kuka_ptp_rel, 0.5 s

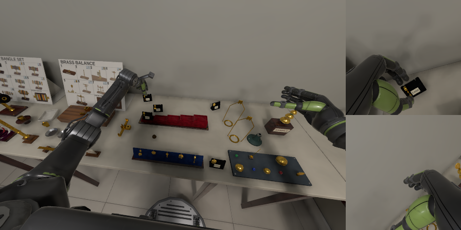R joints -4 46 32 137 51 -57 96, 451 -322 310, 68 70 -20, 72 -70 0, 96, tips 15 -12 123, 21 106 124, 4 106 125, -13 107 122, -28 104 102. L joints 58 27 -37 70 28 -67 40, 699 252 110, 18 -12 -98, -95 -26 -14, 29, tips 15 -24 125, 23 -69 126, 6 -68 125, -10 -40 66, -22 -39 60. Torso joints 443. Base. Camera 102 8 552, 68 8 -73, 11 -99 0

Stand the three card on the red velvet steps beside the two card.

R: PTP_REL {A1 -0.08, A2 -0.03, A3 0.14, A4 0.08, A5 0.06, A6 -0.02, A7 -0.02}
L: PTP_REL {A1 2.26, A2 -4.38, A3 -0.81, A4 -11.91, A5 -4.51, A6 7.25, A7 0.66}
